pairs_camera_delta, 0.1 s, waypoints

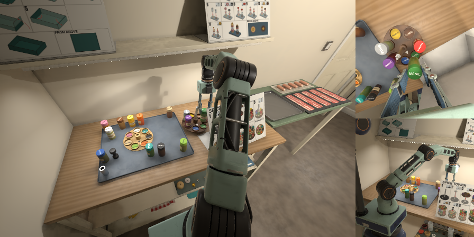R 167 -53 843, 3 84 53, 99 -10 11, 42. Base. Head -20 43. Camera 1576, 0 -74 -68

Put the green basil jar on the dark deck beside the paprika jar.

position x=+8 y=+21 z=+22 rotation rx=+0.0 ry=-0.7 rz=-1.2 grip=-9 | base forward=+0 left=-1 turn_left=+0.0 | head pan=+0.8 tilt=+0.1
